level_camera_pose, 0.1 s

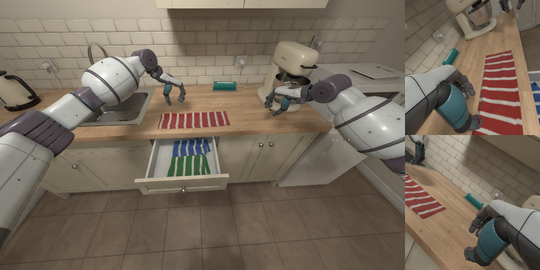R 364 403 595, -10 97 23, -33 -25 91, 37, tips 21 29 153, 30 87 154, 6 86 154. L -157 412 692, -4 100 -3, -78 -5 -62, 51, tips 21 -22 153, 30 -94 155, 5 -94 154. Base. Head -5 45. Camera 1448, 0 71 71, 100 0 0
R591601399490597523467475591037t500500500i500500500m500500500 L461603423496600497422495438051t500500500i500500500m500500500 B500500500 E500500

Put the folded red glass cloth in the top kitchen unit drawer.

L467605421497600498415496447051
